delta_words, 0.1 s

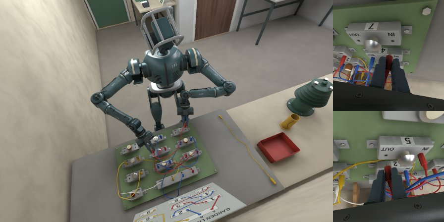R -172 916 365, 42 75 -51, 77 0 64, 12. L 57 908 545, -1 75 -66, 100 0 -2, 12. Base. Camera 1005, -7 80 59, 100 9 0

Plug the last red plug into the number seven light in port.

R right 0 close 12 L down 8 tipaway 0 close 12 B500500500
